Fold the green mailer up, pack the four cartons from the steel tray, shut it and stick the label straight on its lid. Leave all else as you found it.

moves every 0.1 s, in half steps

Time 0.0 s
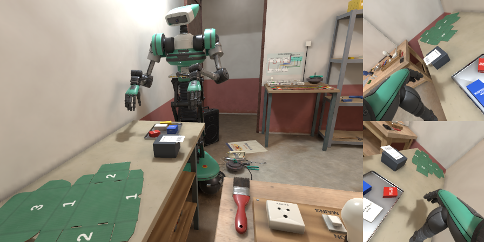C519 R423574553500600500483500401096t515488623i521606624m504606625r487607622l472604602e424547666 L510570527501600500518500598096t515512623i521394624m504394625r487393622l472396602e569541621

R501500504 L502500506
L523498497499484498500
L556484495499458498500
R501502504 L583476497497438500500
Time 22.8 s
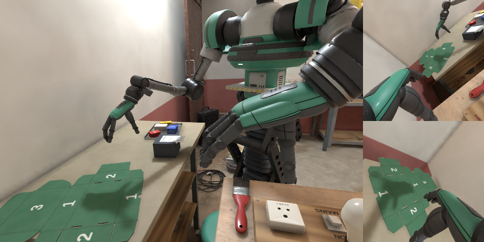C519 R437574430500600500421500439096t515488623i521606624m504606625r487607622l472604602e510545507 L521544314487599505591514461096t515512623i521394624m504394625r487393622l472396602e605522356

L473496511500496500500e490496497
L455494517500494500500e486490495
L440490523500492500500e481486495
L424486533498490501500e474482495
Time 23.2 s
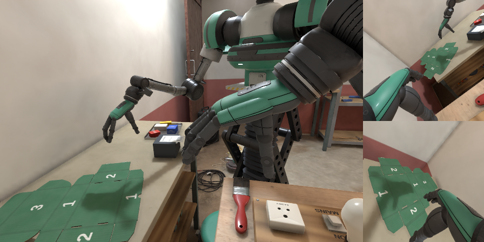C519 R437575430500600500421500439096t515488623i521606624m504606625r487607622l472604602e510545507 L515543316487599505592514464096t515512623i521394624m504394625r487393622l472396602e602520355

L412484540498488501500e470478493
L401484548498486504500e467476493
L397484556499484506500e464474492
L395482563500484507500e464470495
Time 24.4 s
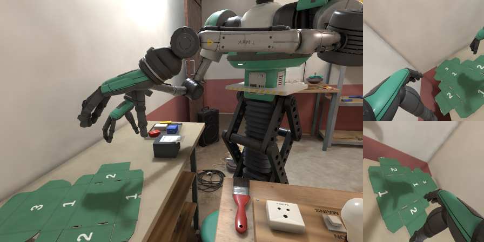C519 R437575430500600500421500439096t515488623i521606624m504606625r487607622l472604602e510545507 L460537350471596500595529493096t515512623i521394624m504394625r487393622l472396602e581499352

L471504527503494510500e484464499
L477504520502494509500e486470501
L485504514503496508500e490474500
L490502510502496506500e494478499
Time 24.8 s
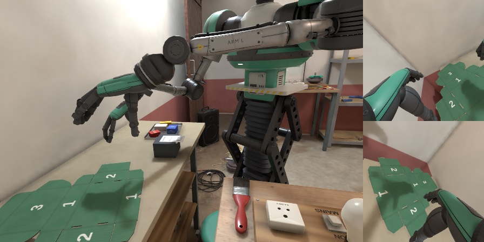C519 R437574430500600500421500439096t515488623i521606624m504606625r487607622l472604602e510545507 L455538354465594500594535497096t515512623i521394624m504394625r487393622l472396602e578492352

L494502505501498504500e497484500
Le496492501
L498498501501500502500
hold
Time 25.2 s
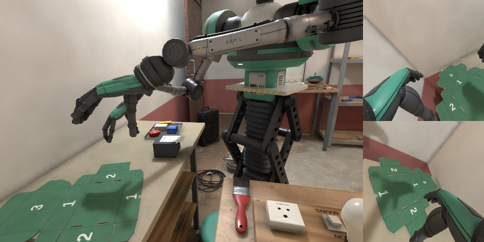C519 R437574430500600500421500439096t515488623i521606624m504606625r487607622l472604602e510545507 L454538355463593501593537498096t515512623i521394624m504394625r487393622l472396602e577490352

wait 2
L502500499
R500498497500498500500
R502494486500490500500
R505488474500480500500e474486499
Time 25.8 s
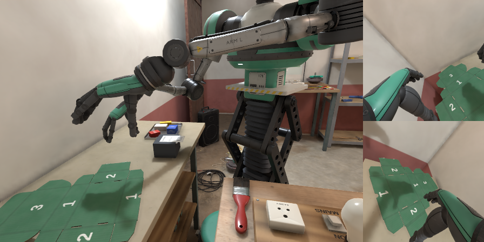C519 R437574429500600500422500437096t515488623i521606624m504606625r487607622l472604602e509545507 L454538355463593501593537498096t515512623i521394624m504394625r487393622l472396602e578490352

R506482462500468500500e461476502
R506478458500460500500e450466503
R506474455500454500500e444458503
R505472461502450499500e438450505
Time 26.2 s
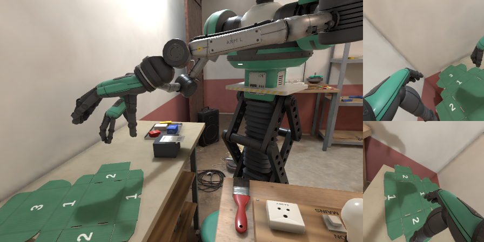C519 R438571422500600500438500422096t515488623i521606624m504606625r487607622l472604602e500539507 L454538355463593501593537498096t515512623i521394624m504394625r487393622l472396602e578490352

R500468470500448497500e435440507
R492464483500450497500e436432511
R482460499498454497500e438426517
R473456513496458498500e444422523
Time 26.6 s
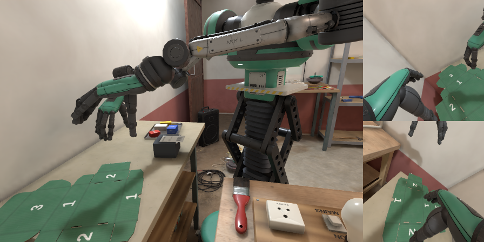C519 R438564416501600502469502405096t515488623i521606624m504606625r487607622l472604602e487526509 L454538355463593501593537498096t515512623i521394624m504394625r487393622l472396602e578490352

R461450528492466499500e452422526
R451444538489474499500e460422530
R444442545487482500500e467426530
R442440549487488500500e476432531
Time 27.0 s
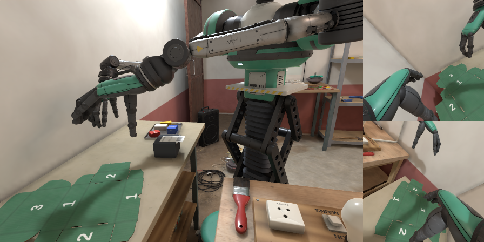C519 R428553423501600495492496400096t515488623i521606624m504606625r487607622l472604602e479511514 L454539355463593501593537498096t515512623i521394624m504394625r487393622l472396602e578490352

R445440550486492501500e483440531
R450446546484496502500e489450529
R458452540487500503500e494462525
R467462530490502503500e496472518
